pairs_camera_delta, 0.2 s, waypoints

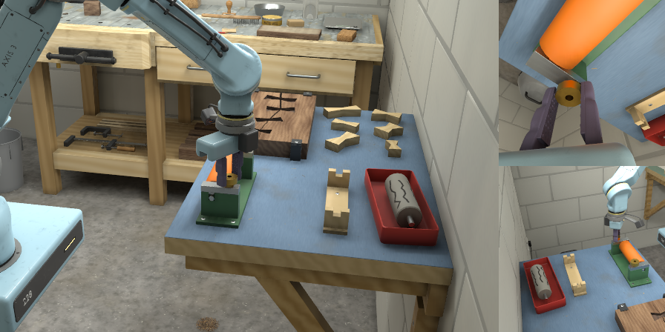R -28 15 1122, -3 91 42, 68 -29 67, 27. Camera 571, 3 -91 -42

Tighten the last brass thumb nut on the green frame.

position x=+4 y=+4 z=-6 rotation rx=-0.4 ry=+25.2 rz=+11.9 grip=-27
